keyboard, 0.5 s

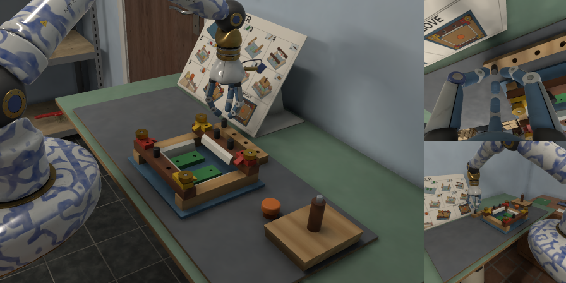R 54 530 1054, 1 100 0, -31 0 -95, 23, tips 0 -20 146, 17 10 146, -17 10 146. Base. Camera 609, 2 51 86, 100 -3 0

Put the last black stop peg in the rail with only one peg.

> a1 f25 w3
